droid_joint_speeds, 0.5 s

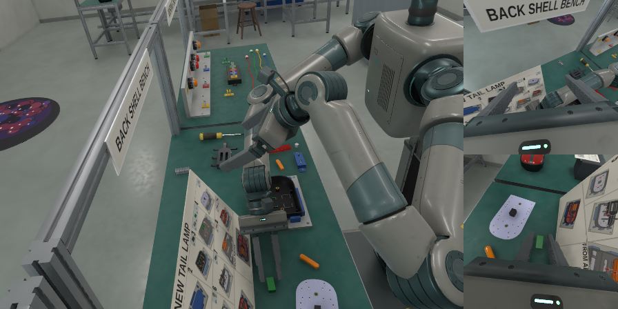R joints 68 -10 -95 71 -101 40 -14, 515 373 897, -4 68 -73, 100 5 -1, 35. L joints 60 59 -26 132 -99 85 41, 566 255 1253, 60 -44 -67, -43 -88 19, 128. Torso joints 795. Base. Camera 565 895 1705, 2 -80 -60, -99 5 -10

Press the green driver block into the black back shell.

[-0.07, -0.02, -0.01, -0.09, 0.03, -0.04, -0.12, 0.73, 0.00, 0.00, 0.00, 0.00, 0.00, 0.00, 0.00, 0.00, 0.000, 0.000, 0.000, 0.000]
